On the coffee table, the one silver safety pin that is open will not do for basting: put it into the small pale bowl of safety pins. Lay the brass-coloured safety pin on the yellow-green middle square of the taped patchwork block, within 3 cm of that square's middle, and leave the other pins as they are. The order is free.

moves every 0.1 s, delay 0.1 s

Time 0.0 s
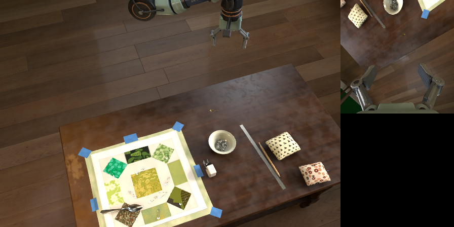C556 R558709463508599488403510521096e482677484

hold
B500500497
B501501490
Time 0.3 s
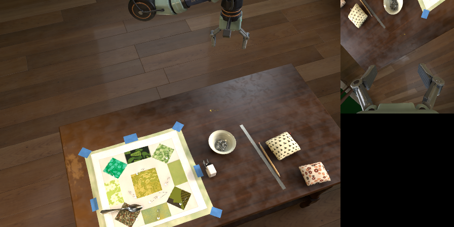C556 R558709463508599488403510521096e482677484

B501502480
B502503469
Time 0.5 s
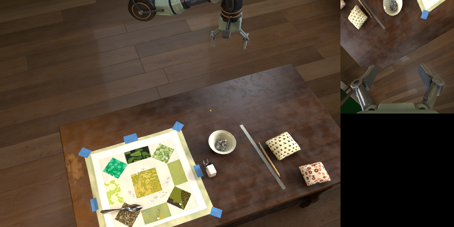C556 R557709459507599488404510524096e483677483

B502504459
B503506449
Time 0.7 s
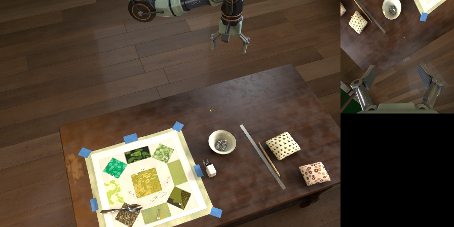C556 R556709454507599487405510529096e483677481

B504506441
B505507435
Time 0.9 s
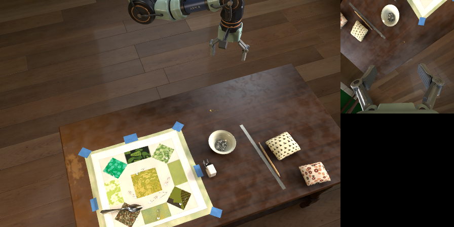C556 R554709445506599487407510536096e484677478

B505507428
B505508424
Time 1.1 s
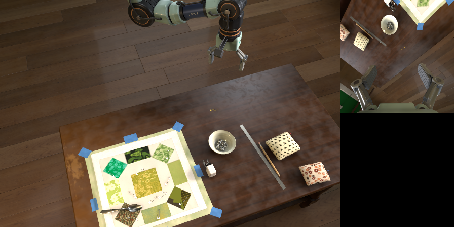C556 R550709431504599486413510548096e484677474

B505508420
B505508416
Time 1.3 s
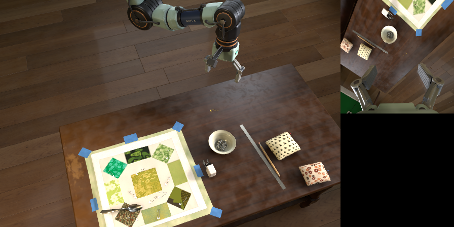C556 R544709419502599486419510558096e484677470

B505508415
B506508416
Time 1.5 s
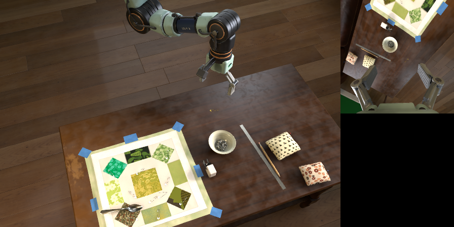C556 R537709408501599486427510567096e483677465

B506509417
B505509418
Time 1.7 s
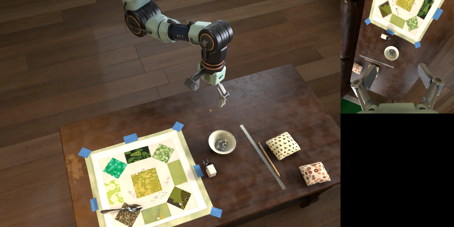C556 R530709400499599486434510574096e482677461

B505508425
B505507428
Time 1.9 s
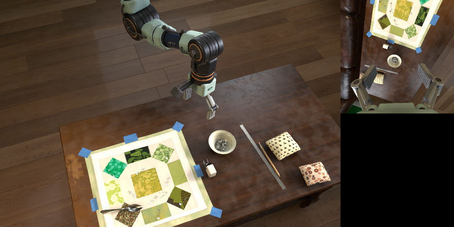C556 R522709391498599486442510581096e480677457

B504506436
B503505442
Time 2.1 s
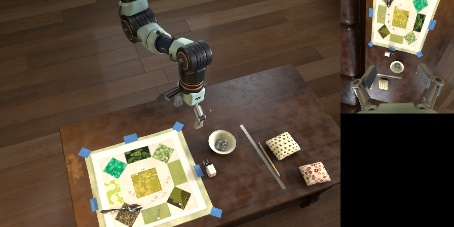C556 R511709383496599486452510587096e478677454

B503505452
B503504461
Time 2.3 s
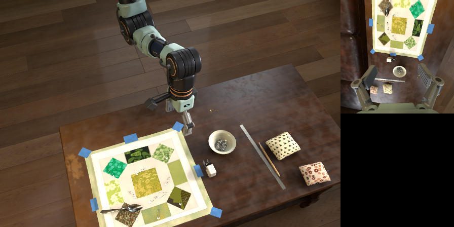C556 R506709380495599487457510590096e477677452

B502503471
B501502481
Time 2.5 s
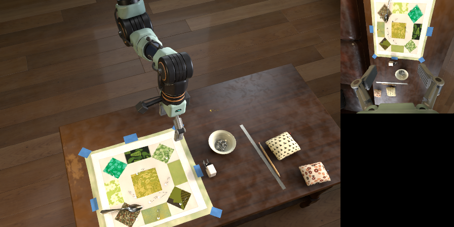C556 R502709377495599487461510591096e476677450

hold
hold
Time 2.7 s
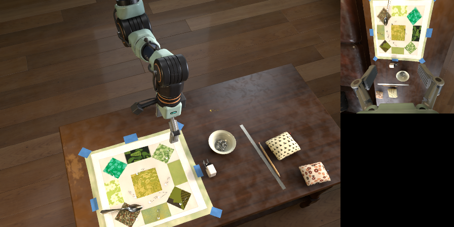C556 R501709376494599487462510592096e475677450

hold
hold
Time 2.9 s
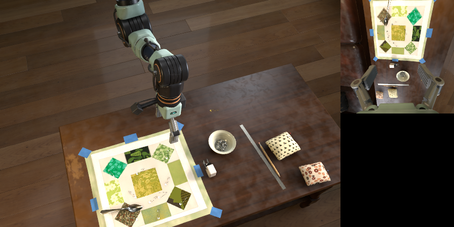C556 R501709376494599487462510592096e476677450

hold
R498506492499499501460
R495514483498497503460
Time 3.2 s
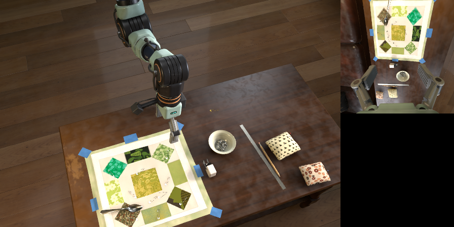C556 R501710375494599486461510592094e476677450

R493521473496495506460
R491525467494494509465
